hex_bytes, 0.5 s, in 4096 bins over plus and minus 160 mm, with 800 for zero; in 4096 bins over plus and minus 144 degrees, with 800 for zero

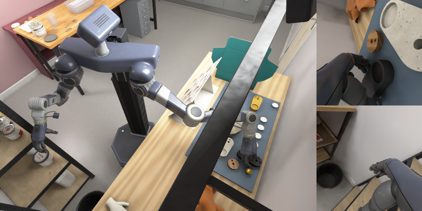R -668 901 433, 0 100 0, -23 0 -97, 96, tips 15 -12 123, 21 106 124, 4 106 125, -13 107 122, -28 104 102. L 449 988 347, 47 83 -30, 54 0 84, 67, tips 15 -6 124, 23 -88 125, 6 -88 125, -10 -40 66, -21 -39 60. Base. Camera 1021, -5 80 59, 100 6 0

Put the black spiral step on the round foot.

8008008008008008000008008008008008008008008008008008008008008008008048088048008008007AA8007928007FE87A8007FF87A800800800800800800800800800800
